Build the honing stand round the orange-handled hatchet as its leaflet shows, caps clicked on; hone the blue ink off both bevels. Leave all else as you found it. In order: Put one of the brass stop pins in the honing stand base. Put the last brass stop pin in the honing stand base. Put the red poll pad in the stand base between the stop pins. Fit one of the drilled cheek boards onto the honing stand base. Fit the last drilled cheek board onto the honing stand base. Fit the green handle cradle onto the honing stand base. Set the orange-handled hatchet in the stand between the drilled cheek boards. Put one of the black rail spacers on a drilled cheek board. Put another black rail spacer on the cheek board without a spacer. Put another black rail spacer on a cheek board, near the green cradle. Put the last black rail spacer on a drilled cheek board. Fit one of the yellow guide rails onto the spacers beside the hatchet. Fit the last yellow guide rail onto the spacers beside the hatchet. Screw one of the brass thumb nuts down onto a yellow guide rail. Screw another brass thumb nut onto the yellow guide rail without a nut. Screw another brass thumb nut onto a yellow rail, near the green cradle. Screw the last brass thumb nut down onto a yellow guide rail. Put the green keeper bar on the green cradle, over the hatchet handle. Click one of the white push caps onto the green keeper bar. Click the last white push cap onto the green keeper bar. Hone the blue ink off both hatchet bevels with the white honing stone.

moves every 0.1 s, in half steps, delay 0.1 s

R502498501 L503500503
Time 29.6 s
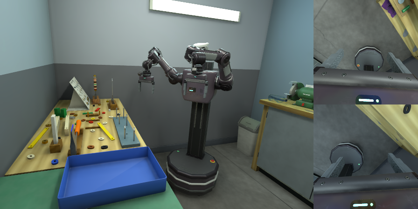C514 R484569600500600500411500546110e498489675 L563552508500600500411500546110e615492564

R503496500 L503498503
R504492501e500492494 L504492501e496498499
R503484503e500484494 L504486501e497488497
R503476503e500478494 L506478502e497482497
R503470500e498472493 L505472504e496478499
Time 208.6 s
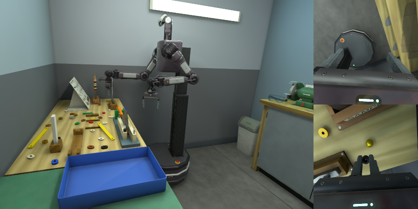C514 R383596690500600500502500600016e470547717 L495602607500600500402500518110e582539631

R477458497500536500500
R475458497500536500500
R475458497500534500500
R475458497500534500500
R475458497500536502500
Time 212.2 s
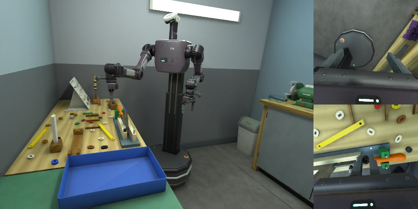C514 R434575535500600500471500596016e464534620 L573602591500600500428500430110e604539676

B501502525
B501501516
hold
hold
hold
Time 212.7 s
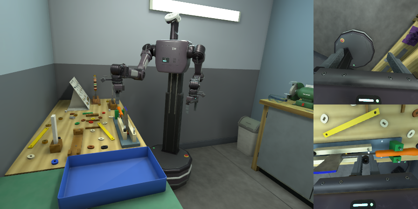C514 R442575529500600500466500594016e467534616 L577602592500600500432500427110e604539678

hold
hold
hold
R501528507
R501556510
R503562511
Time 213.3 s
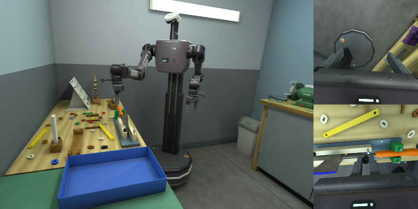C514 R442579530500600500466500594016e468535617 L577602592500600500432500427110e604539678

R501548510500500500500
R501528507
hold
hold
hold
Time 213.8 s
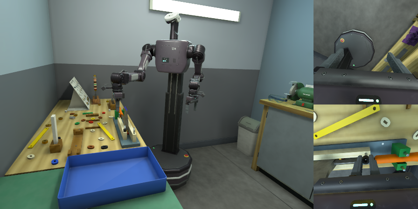C514 R442588531500600500466500594016e468537618 L577602592500600500432500427110e604539678

hold
hold
R500496503
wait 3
R501500504
R504504504
R507506504
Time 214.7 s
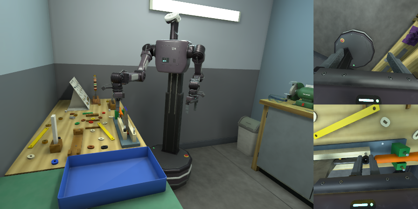C514 R442589532500600500466500594016e468537619 L577602592500600500432500427110e604539678

R508506506
R508506506
R508506506
R507506504
R504508504
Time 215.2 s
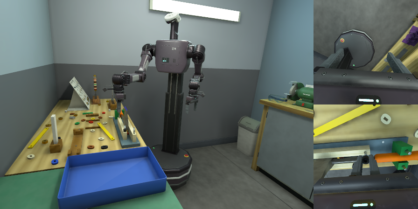C514 R444591532500600500466500594016e469539620 L577602592500600500432500427110e604539678

R500510503
R499510501501500496500
R499508501501500493500
R499506501501500493500
R499506501501500496500
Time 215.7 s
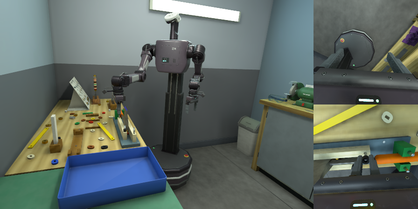C514 R444593532504600502466500594016e469537618 L577602592500600500432500427110e604539678

R499508501
R499510501
R497510503
R497510503499500501500
R500510503497500506500
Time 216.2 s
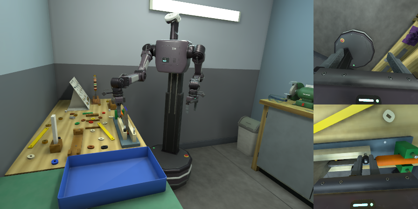C514 R444596532505600502466500594016e469537618 L577602592500600500432500427110e604539678

R500508503496500510500
R501508504
R501508504
R501510501
R501512501
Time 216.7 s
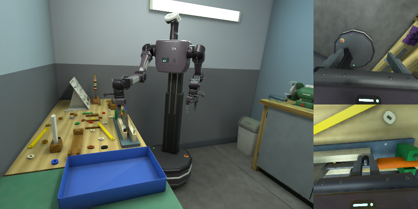C514 R444599533500600500466500594016e470539620 L577602592500600500432500427110e604539678

R500510503
R500506503
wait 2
R500502503500500500510
R500502503500500500509
hold
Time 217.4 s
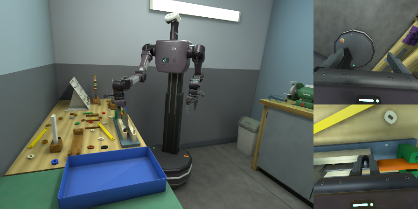C514 R444601533500600500466500594016e470538619 L577602592500600500432500427110e604539678

hold
hold
R501482501
R501454501
R496442507500502500500
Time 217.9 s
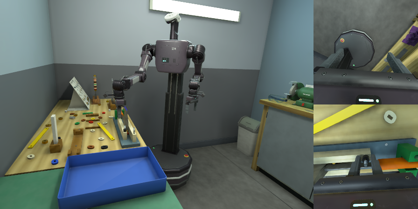C514 R444596532500600500466500594025e470539620 L577602592500600500432500427110e604539678

R489452514500504500509
R471466525500512500500
R449474539500524500500
R429478553500532500500
R419480560500534500500
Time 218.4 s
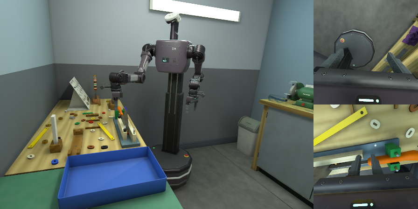C514 R431587542500600499485501599034e466542625 L577602592500600500432500427110e604539678

R417484561500534500500
R420488561500536500500
R420492561501536501500
R417496561501536501500
R419502560500536500500
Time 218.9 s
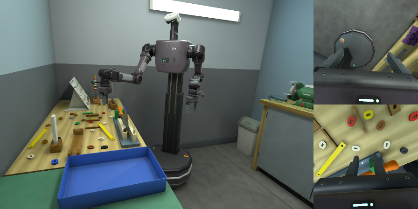C514 R411585557500600500516500599034e458545633 L577602592500600500432500427110e604539678

R422506560500536500500
R422512560500538500500
R422518560500536500500
R422526560501534501500
R423534559501536501500
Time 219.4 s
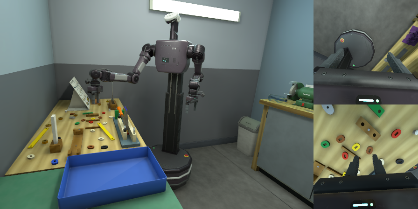C514 R388589574500600500549500587034e450544637 L577602592500600500432500427110e604539678

R436532549500532500500
R453524538500524500500
R473514524500514503500
R490502510
hold
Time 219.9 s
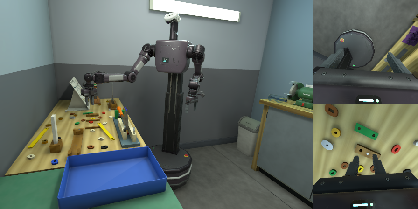C514 R376596582500600500565500576034e447542638 L577602592500600500432500427110e604539678

hold
hold
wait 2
R504498499
hold
hold
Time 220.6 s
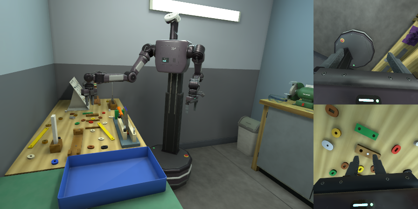C514 R377596582500600500564500576034e447542638 L577602592500600500432500427110e604539678

hold
B502501500
B507503500
B514505500
B522508500
B529510500
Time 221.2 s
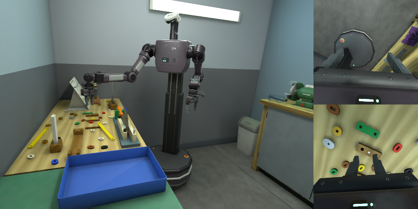C514 R377595576500600499564501576034e446542632 L577602587500600500432500427110e604539672

B535513499
B540515499
B545517500
B549518500
B552519500
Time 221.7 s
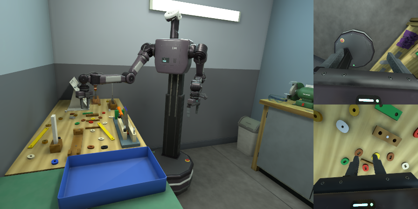C514 R376595554500600500565500576034e446542607 L576602565500600500432500427110e603539647

R501498501 B554520499
B556521499
B557521499
B556521500
B555520500
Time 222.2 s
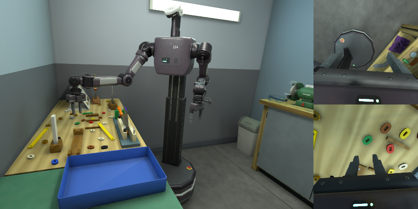C514 R375596519500600500565500576034e445542575 L575602528500600500432500427110e602539614

B553519500
B550518499
B546517499
B541515500
B535513500
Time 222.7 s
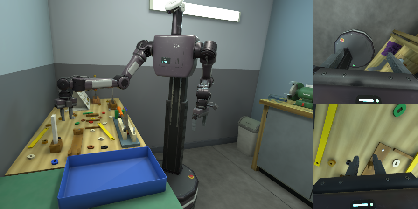C514 R374596490500600500565500576034e444542547 L574602499500600501432500427110e602539586

B530511500
B524509500
B517507500
B510504500
hold
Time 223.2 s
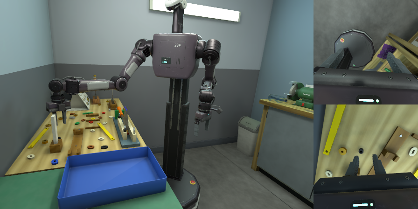C514 R373596478500600500565500576034e444542534 L574602487500600501432500427110e601539573

hold
hold
hold
hold
hold
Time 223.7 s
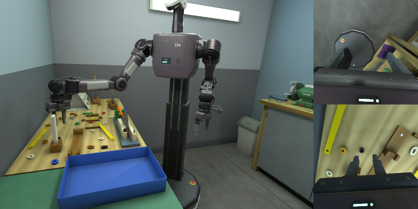C514 R373596478500600500565500576034e444542534 L574602487500600500432500427110e601539573

hold
hold
hold
R500512497
R496526493500502500500
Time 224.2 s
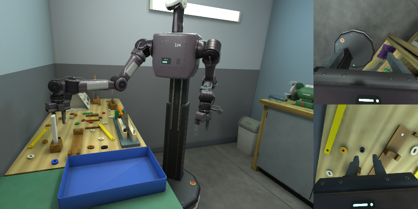C514 R373596478500600500565500576034e444542533 L574602487500600500432500427110e601539573

R494528491
R494520494
R499510499
hold
R504498501
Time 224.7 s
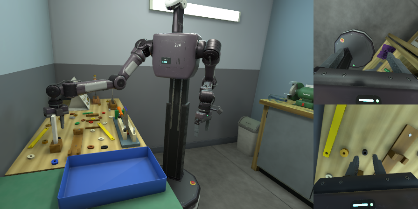C514 R372602476500600500566500576034e443540531 L574602487500600500432500427110e601539573

R503496500
R503500500
R503518497
R504536496
R504538496
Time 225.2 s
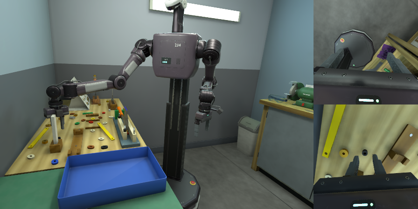C514 R372605476500600500566500576034e443539530 L574602487500600500432500427110e601539573

R503532497
R501526499
R503522500
R501520501
R503520503
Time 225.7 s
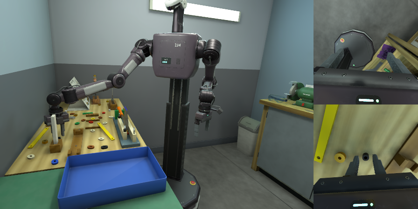C514 R372614475500600500565500576034e441536528 L574602487500600500432500427110e601539573

R503512500
R503502500
hold
R503496503500500500466
hold
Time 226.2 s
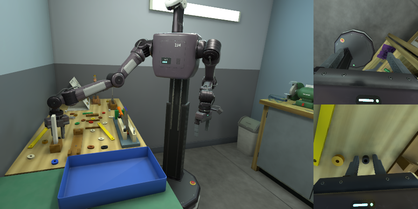C514 R372616475500600500566500576034e441536527 L574602487500600500432500427110e601539573

hold
hold
hold
hold
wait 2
R506470500
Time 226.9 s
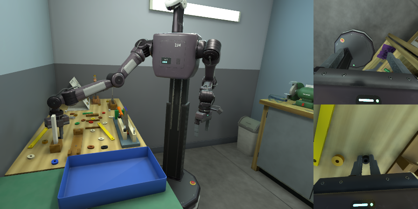C514 R372616475500600500566500576017e441535527 L574602487500600500432500427110e601539573

R508446500
R524446502500496500500
R544456502500490500500
R569462499500486500500
R591462498501480499500
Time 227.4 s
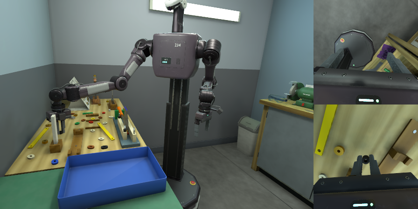C514 R379605474499600499562501579017e449545533 L574602487500600500432500427110e601539573

R602462498501478499500
R605462498500478500500
R605462498501476499500
R605462498501476499500
R605466498501476499500
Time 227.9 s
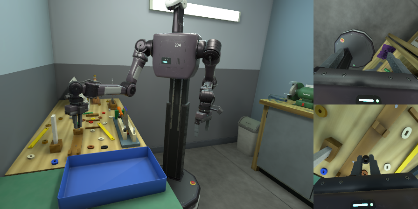C514 R409593473499600500542501591017e459554546 L574602487500600500432500427110e601539573

R605472498501476499500
R606478496500476500500
R609484496500476500500
R610490498501474499500
R607494498500474497500
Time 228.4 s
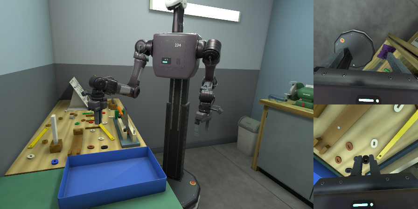C514 R438588472499600500519500598017e465557554 L574602487500600500432500427110e601539573

R607498498499476499500e528508514
R607500498500476500500e525506511
R605500498500474500500
R599498498500476500500
R581498499501486499500
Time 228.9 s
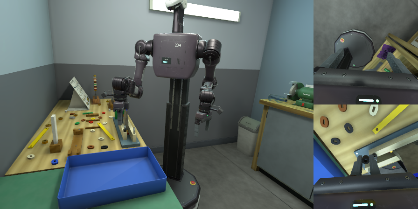C514 R465588471499600500498500600017e470559557 L574602487500600500432500427110e601539573

R558498499
R531500500499500499500
hold
hold
hold
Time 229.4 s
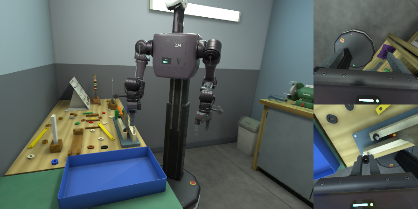C514 R475588471500600500494500600017e471559557 L574602487500600500432500427110e601539573

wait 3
R499500501
hold
hold
R500498503
hold
R501502504
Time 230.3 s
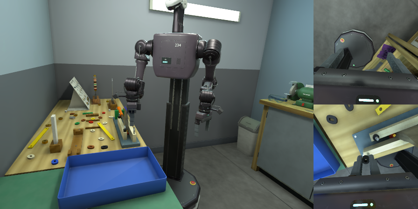C514 R475588471500600500494500600017e471559557 L574602487500600500432500427110e601539573

R506504506
R507506507
R507506507
R506506506
R506506506
